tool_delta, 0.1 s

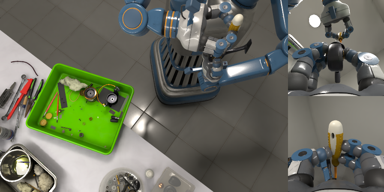R 191 433 293, 97 -10 -20, -18 15 -97, 11, tips 0 -18 107, 16 17 109, -15 15 108. L 206 587 316, -17 -99 -3, 4 3 -100, 23, tips 0 23 115, 15 -22 117, -15 -22 117. Camera 901, 0 95 31, 100 0 0

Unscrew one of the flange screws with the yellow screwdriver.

R500500500492500500489t500510492i499491494m499493495 L503506499499501552485t500484491i490513493m511513493
